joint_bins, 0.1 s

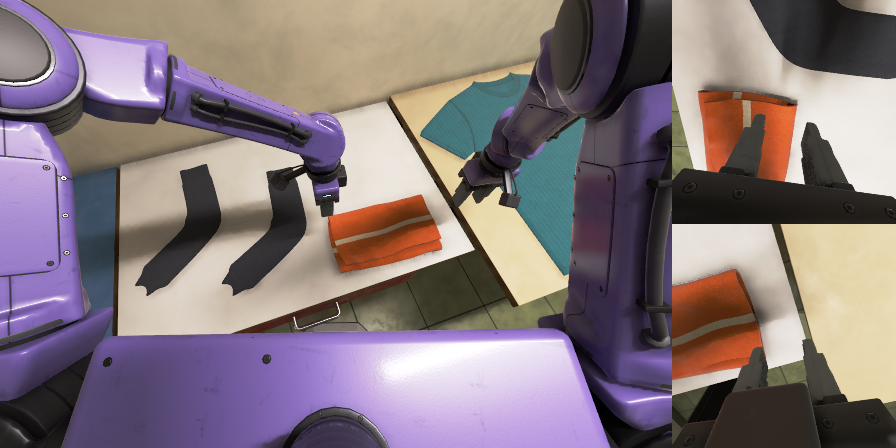R joints 139 -13 -20 114 -149 41 116, 448 -320 907, 0 0 -100, 17 -99 0, 40. L joints 122 8 46 102 -43 -59 6, 440 19 907, 0 0 -100, 99 17 0, 40. Torso joints 765. Base. Camera 112 -1 1460, 44 -1 -90, -2 -100 0

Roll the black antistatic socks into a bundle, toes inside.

128 128 128 128 128 128 128 110 128 128 128 128 128 128 128 109 128 128 128 129
